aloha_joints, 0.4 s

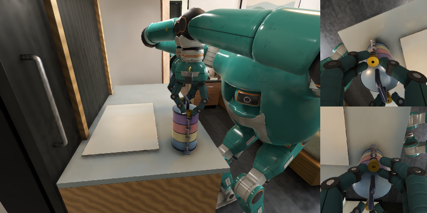R joints 134 58 -71 122 111 -93 -71, 390 -60 866, 0 0 -100, -97 23 -1, 19, tips 0 -19 145, 12 19 146, -12 15 146. L joints 130 53 -66 112 -74 99 48, 432 43 868, 0 0 -100, 73 -68 0, 18, tips 0 19 145, 12 -15 145, -12 -17 146. Torso joints 273. Base. Camera 694 406 1077, -37 -83 -41, -91 42 -2
[2.261, 0.917, -1.158, 1.953, -1.289, 1.725, 0.833, 0.14, 0.000, 0.019, 0.145, 0.012, -0.015, 0.145, -0.012, -0.017, 0.146, 2.346, 1.015, -1.238, 2.137, 1.929, -1.621, -1.237, 0.15, 0.000, -0.019, 0.145, 0.012, 0.019, 0.146, -0.012, 0.015, 0.146, 0.273, 0.000, 0.000, 0.000]

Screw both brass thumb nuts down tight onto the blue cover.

[2.303, 0.938, -1.212, 1.966, -1.272, 1.683, 1.510, 0.11, 0.000, 0.016, 0.145, 0.012, -0.013, 0.147, -0.012, -0.014, 0.146, 2.286, 0.997, -1.164, 2.141, 1.908, -1.670, -1.894, 0.11, 0.000, -0.016, 0.146, 0.012, 0.015, 0.146, -0.012, 0.014, 0.147, 0.273, 0.000, 0.000, 0.000]
